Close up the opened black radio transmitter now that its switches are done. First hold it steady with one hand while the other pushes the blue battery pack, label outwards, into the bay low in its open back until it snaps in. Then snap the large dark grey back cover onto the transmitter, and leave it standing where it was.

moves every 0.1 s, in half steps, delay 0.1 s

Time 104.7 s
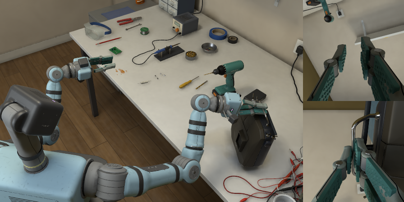C543 R601697453599513504487599500004e530729408 L455696518589509545459470586024e395734452

hold
R499500498500500500516
hold
hold
hold
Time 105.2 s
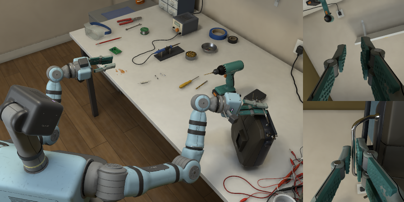C543 R601697453599513504487599500014e531729408 L455696518589509545459470586024e395734452

hold
hold
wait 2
R494498499
R482498499
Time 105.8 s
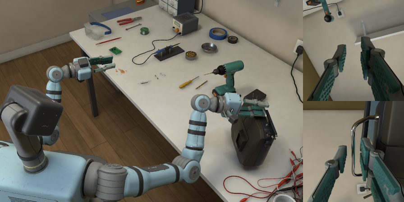C543 R601697452599513504487599500022e531729408 L455696518589509545459470586024e395734452

R464498499
R446492498
R433484497
R428472496
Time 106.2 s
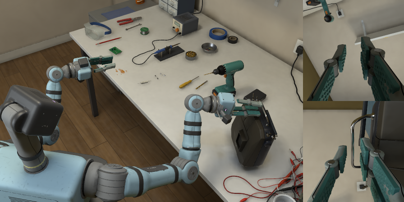C543 R593696452599513505487599500022e529731408 L455696518589509545459470586024e395734453

R429466498
R433464497
R443466497
R460476500
